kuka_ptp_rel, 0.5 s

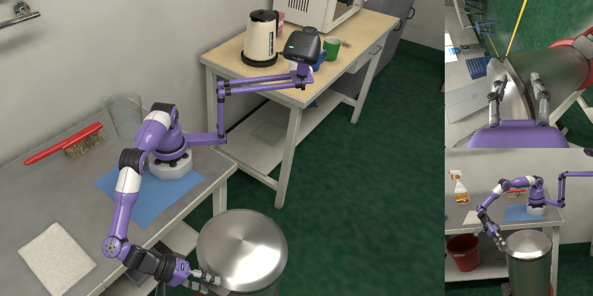R joints 15 75 55 -70 31 38, 433 106 802, 12 81 -58, -2 -58 -81, 44. Camera 813 108 1645, -72 6 -69, 8 100 0

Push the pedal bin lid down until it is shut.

PTP_REL {A1 2.77, A2 -4.59, A3 1.44, A4 -1.43, A5 4.70, A6 1.92}
GRIP(82.0)
